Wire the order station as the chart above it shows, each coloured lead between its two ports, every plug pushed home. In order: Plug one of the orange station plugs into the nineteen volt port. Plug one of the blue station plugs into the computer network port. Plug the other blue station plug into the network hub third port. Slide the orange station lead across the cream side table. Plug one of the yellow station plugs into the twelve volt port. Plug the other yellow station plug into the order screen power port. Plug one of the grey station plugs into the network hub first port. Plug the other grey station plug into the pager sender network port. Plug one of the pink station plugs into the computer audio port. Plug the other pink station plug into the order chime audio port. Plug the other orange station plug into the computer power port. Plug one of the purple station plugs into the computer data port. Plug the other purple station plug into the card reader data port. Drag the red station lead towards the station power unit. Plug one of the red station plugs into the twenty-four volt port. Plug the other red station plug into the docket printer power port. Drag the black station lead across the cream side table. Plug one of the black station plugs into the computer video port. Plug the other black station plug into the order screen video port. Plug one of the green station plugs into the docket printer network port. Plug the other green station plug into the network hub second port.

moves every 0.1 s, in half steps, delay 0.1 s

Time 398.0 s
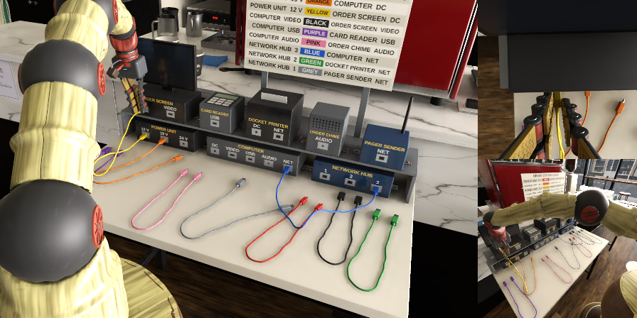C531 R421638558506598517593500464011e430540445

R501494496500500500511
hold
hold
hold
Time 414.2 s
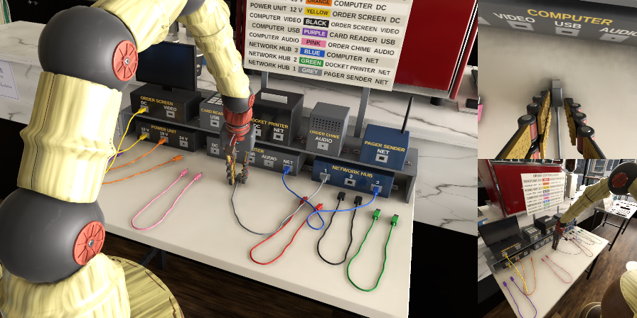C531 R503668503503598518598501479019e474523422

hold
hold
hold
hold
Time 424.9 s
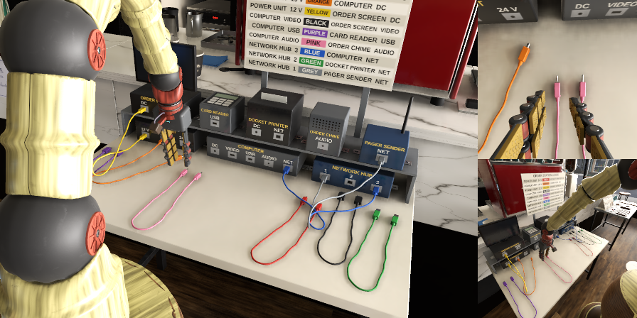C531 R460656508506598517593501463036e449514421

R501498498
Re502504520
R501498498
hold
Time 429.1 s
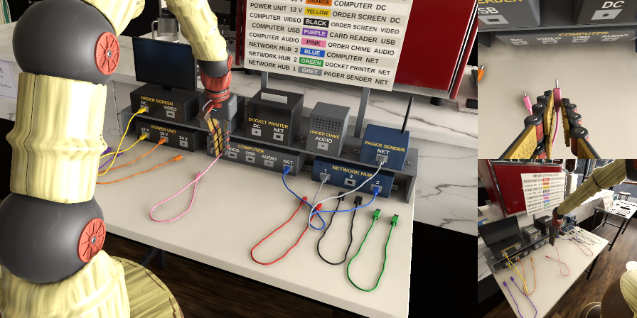C531 R493645504506598517593501463010e463509415

R609506481
R602518486
R579540498
R554560511
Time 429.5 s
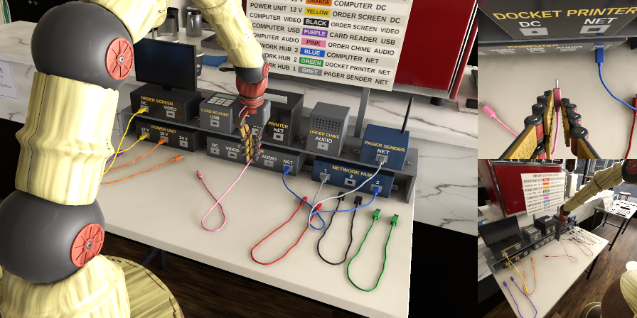C531 R515648501505598517593501463010e474512415

R531568525
R519560537
R512534536
R510512526
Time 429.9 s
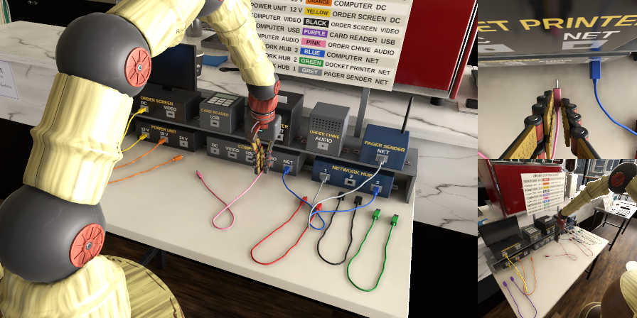C531 R521660506506598517593501463010e481523422

R505496512
R500496503
hold
hold
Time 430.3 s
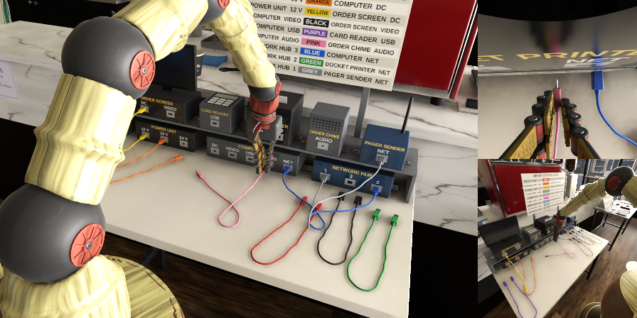C531 R523662510506598517593501463010e482527424

hold
hold
R503496503
R505496507
R505496509
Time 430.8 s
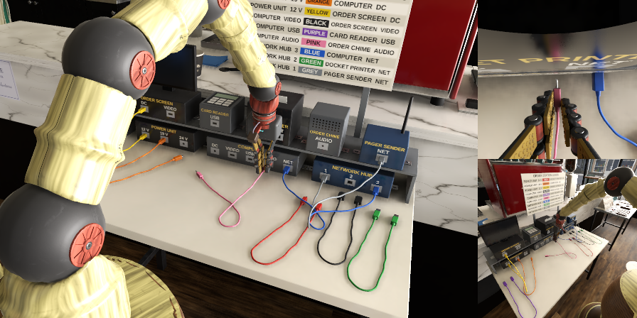C531 R523662511506598517593501463010e482527425

R505496512
R506496515
R507496516
R509494518504498498500
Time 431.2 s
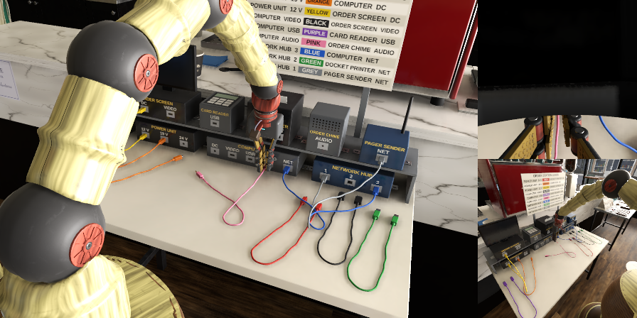C531 R524662514506599516593501463010e483529427

R509494518
R506494515
R506494515
hold
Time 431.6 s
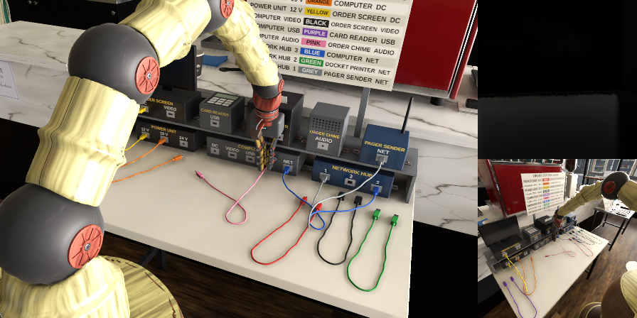C531 R524662515506598516593501463010e483531428

hold
R502494501
R498494496
R498494493
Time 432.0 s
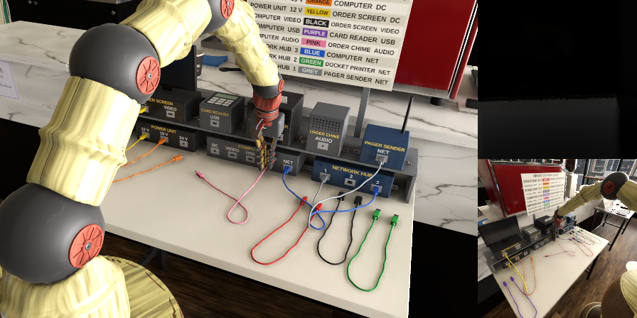C531 R525663516506598517593501463010e483531428

hold
hold
R498492496500500500511
hold
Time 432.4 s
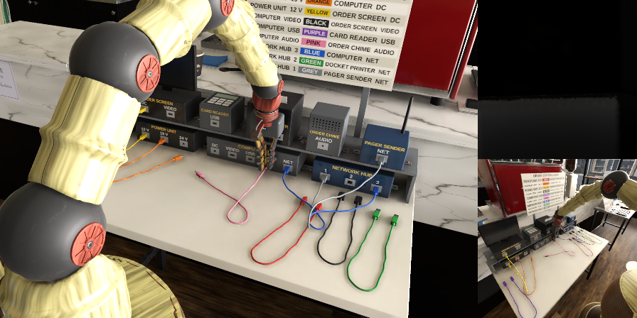C531 R525663516506598518593500463010e483530427

hold
hold
hold
hold
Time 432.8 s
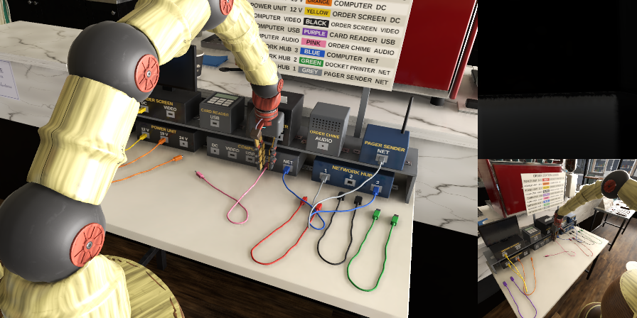C531 R524662515507598518593500463021e483530427

R500496497
R496482492
R487464487
R467456483500492500500
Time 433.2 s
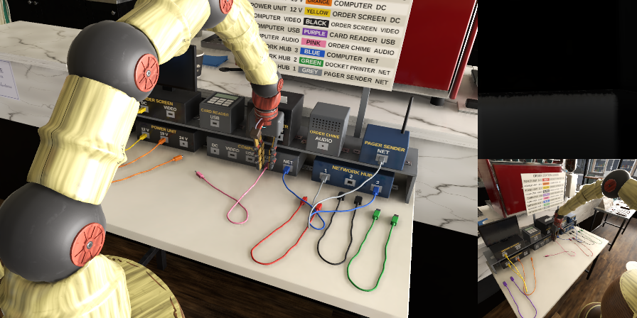C531 R524661515506598517593500463021e482529427

R450458482500482500515
R440472482500470500500
R441482487500466500500
R444492490499464502500
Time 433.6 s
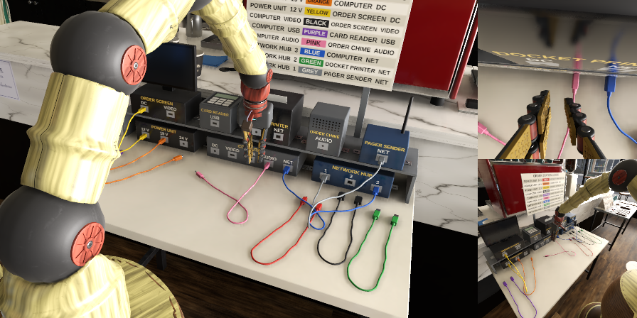C531 R514654512504598519597500477021e477521422

R447494492499462502500
R449498489499462502500
R452496489500462500500
R452496489502462501500
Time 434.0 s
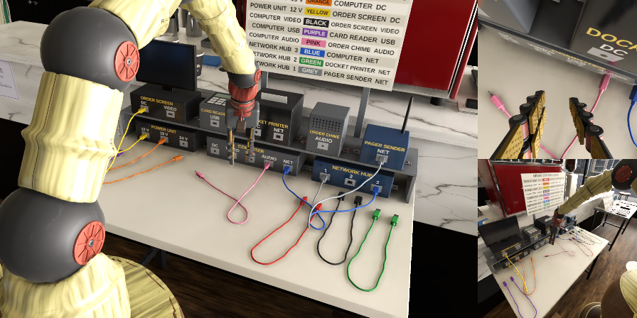C531 R503653510499598519600500503036e473519421

R451496490502462501500
R452496492500464500500
R451496490499464502500
R448498491499464502500
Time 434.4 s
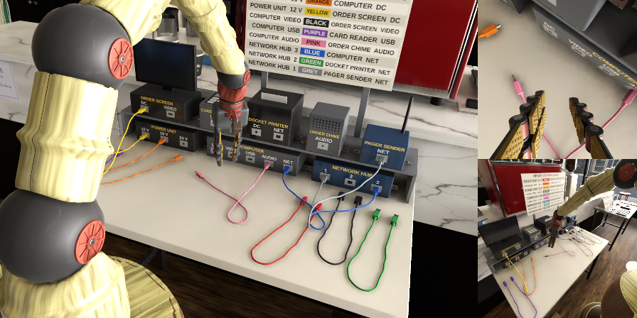C531 R493653509495598518596500529036e470517420

R446498489500462500500
R444500490500466500500
R445502491502470501500
R458510491500478503500
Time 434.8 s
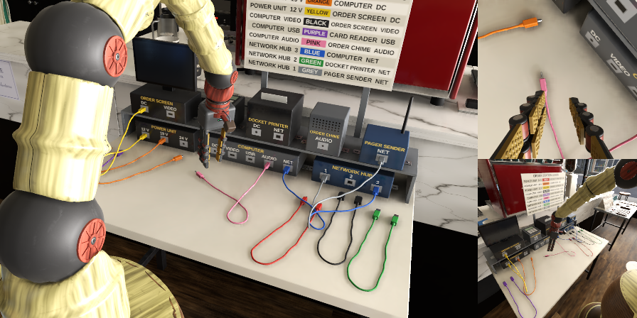C531 R484654508491598516587500550036e466516420

R474512494499484502500
R487508494
hold
R500496497502500501500
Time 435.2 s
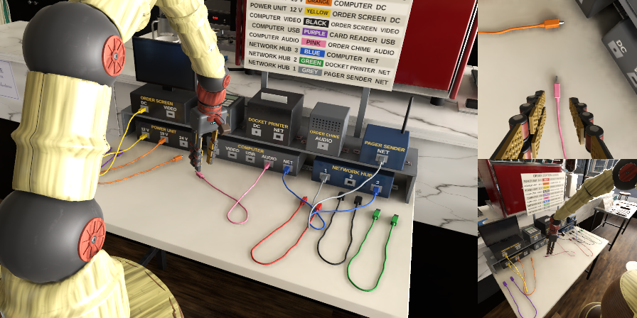C531 R477656507488598514580501560036e464517421

hold
hold
R498512499500500500481
R496528502
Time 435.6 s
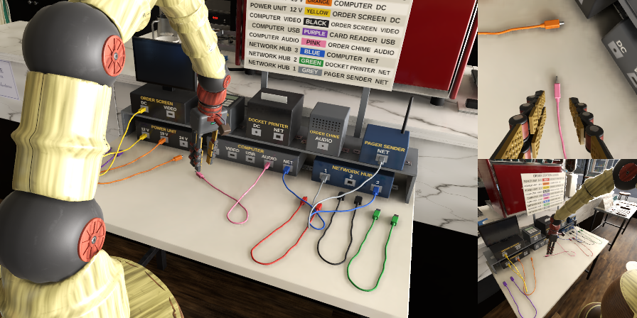C531 R477656507488598515580501560036e464517421

R496542502500498500500
R497542503
R498536499
R498522499
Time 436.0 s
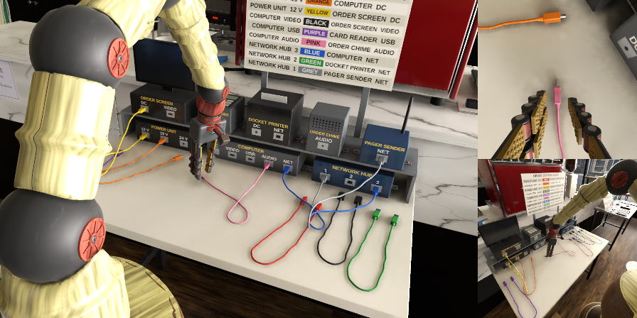C531 R476665508487598514579501561029e465522425

hold
R500500497
hold
R500496497500500500483
R500496497
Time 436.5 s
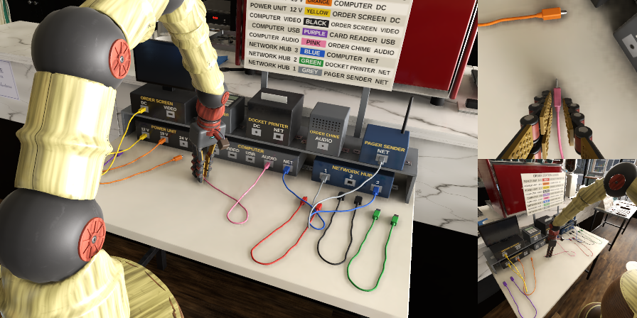C531 R476668508488598514579501561017e465524426

hold
hold
hold
hold
hold
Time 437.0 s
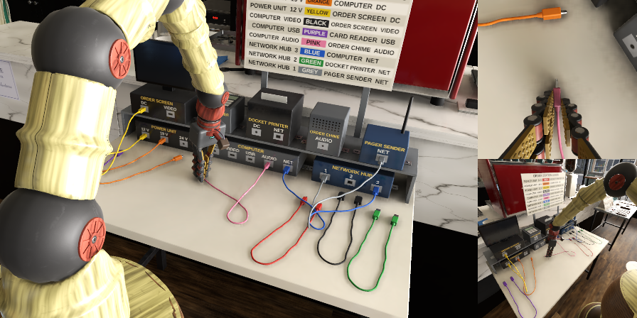C531 R476668508488598514579501561010e465524426

hold
hold
hold
R500478497
R500456497
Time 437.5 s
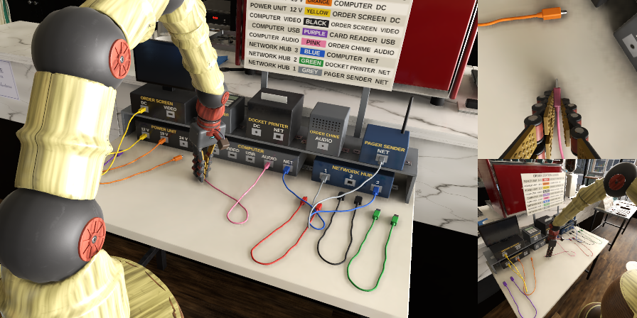C531 R476668508488598514579501561010e465524426

R501426498501506498500
R501408496500514500500
R503394497500520500500
R509392495500524500500
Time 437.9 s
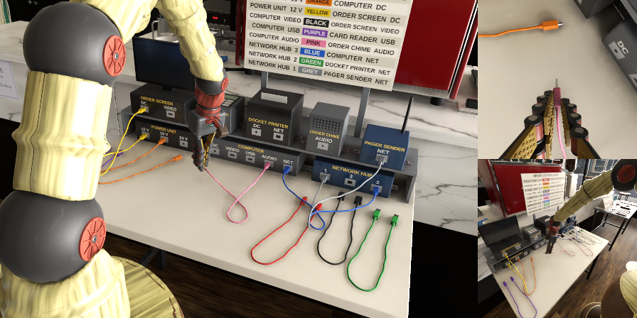C531 R476656508489598516582500557010e463516421

R529402490499526502500
R554416485499528502500
R580446475499532502500
R597472471498534499500
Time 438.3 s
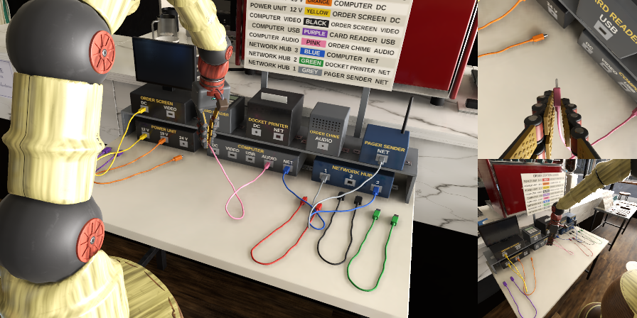C531 R482636506491598518591501542010e463506412

R605488467498536499500
R606494469498538499500
R606496466501538498500
R606498466501538498500
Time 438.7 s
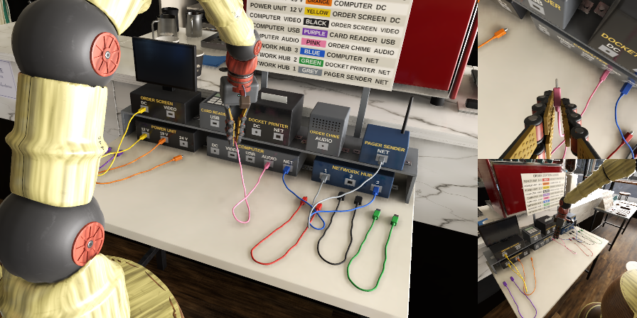C531 R503633501495598518598501518010e470505408

R606496466500536497500
R606496469498536499500
R606496469498534499500
R608498467498532499500
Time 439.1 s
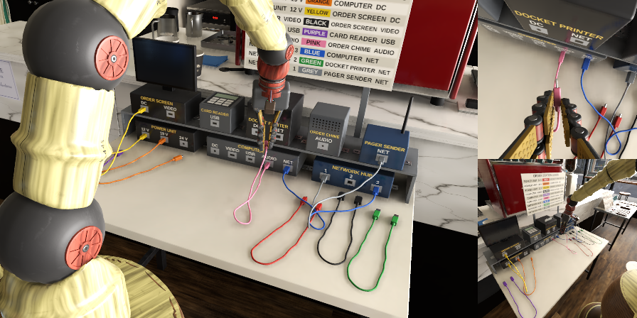C531 R524633494500598519600501492010e479506405

R606496469501530498500
R604498472501528498500
R592504480500522497500
R573512493500516497500
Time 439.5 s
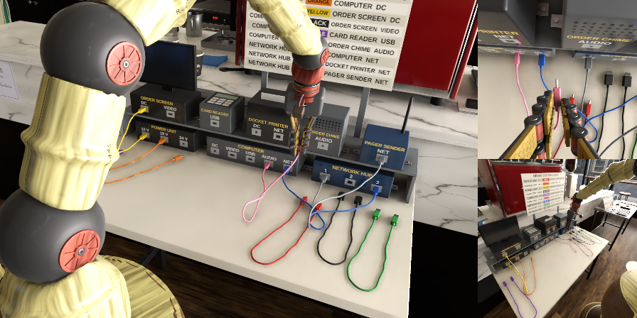C531 R546633488504598518596502471010e488509404

R549516520500510497500
R532516540501506498500
R517510542
R511504530
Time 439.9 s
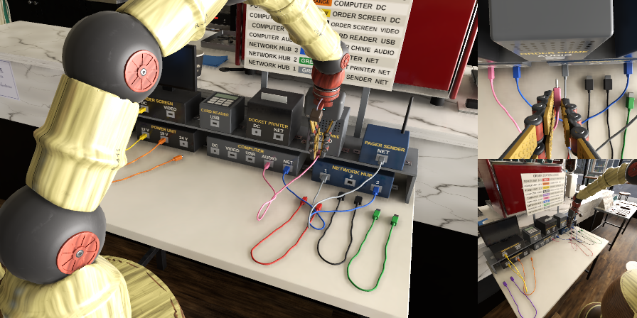C531 R558636491506598517593501463010e495516408

R507496514
R502494501
hold
hold
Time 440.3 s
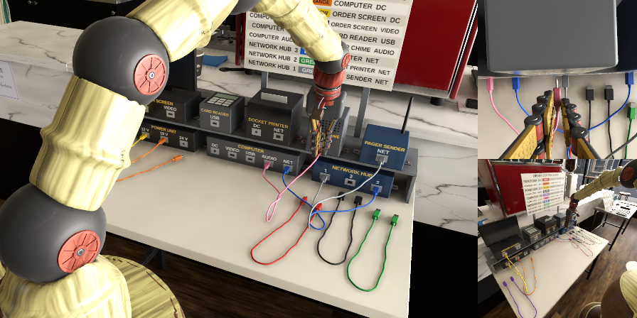C531 R559637496506598518593501462010e496519411

hold
R503496503
R505496507
R505496509
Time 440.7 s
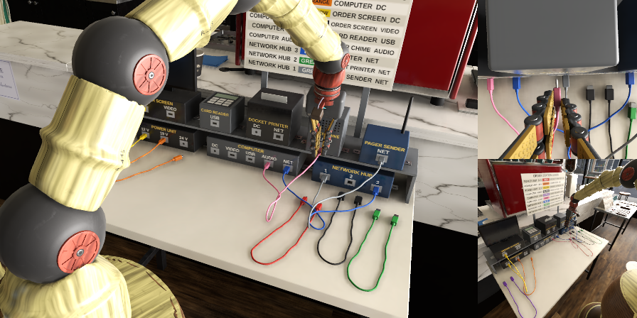C531 R559637496506598518593501463010e496519411

R504498511
R504496514
R507496516
R509496518
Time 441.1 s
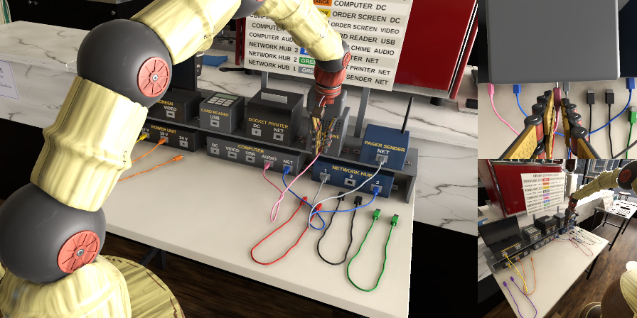C531 R560637499506598517593501463010e497521413

R507496516
R509496515
R509496515
hold
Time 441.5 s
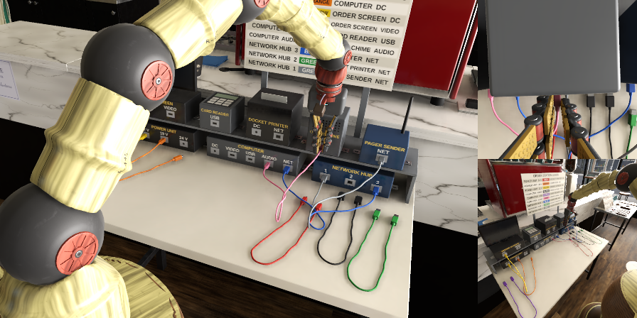C531 R561637501506598517593501463010e498524415

hold
R503496503
R500496497
R499496494
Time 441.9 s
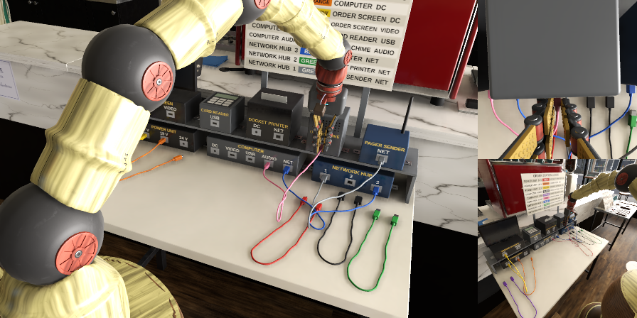C531 R561637501506598517593501463010e498524415

R499496494501502498500
hold
hold
R500496497500500500511
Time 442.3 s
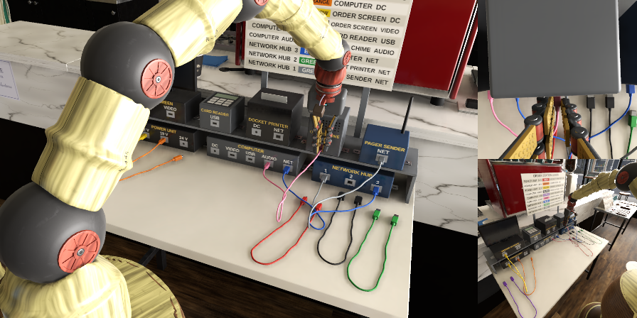C531 R561637501507598517593500462010e497523414

hold
hold
hold
hold
hold
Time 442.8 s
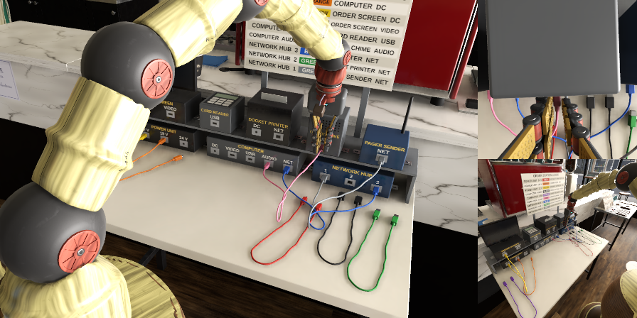C531 R561637501507598517593500462016e497523414

R498492496
R494478492
R482464490
R454456499500502500500
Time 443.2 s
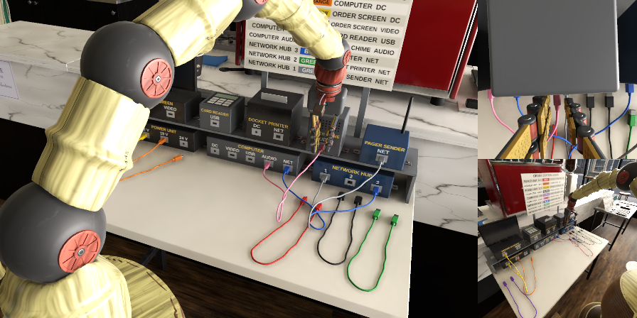C531 R561636500507598517593500462021e497522413

R426460508500504500515
R403474521500506500500
R396488526500508500500
R395498530500510500500
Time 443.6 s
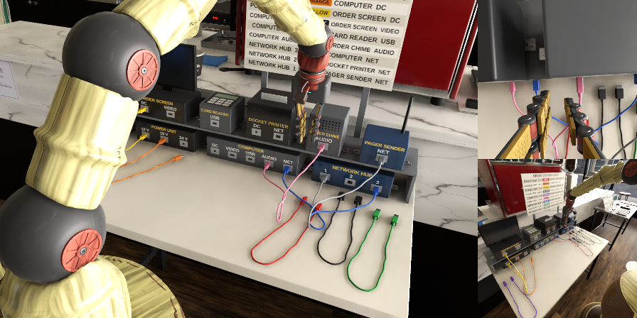C531 R548629502507598517592500460021e488514412

R395498530502510501500
R393496529502510501500
R395494527500510503500
R393496529499512502500
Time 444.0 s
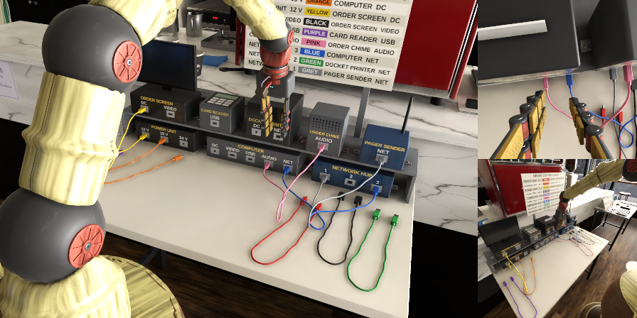C531 R526629509509598517588500453036e477511413

R393496529500512500500
R392498530500512500500
R393496529502512501500
R395496530500514503500
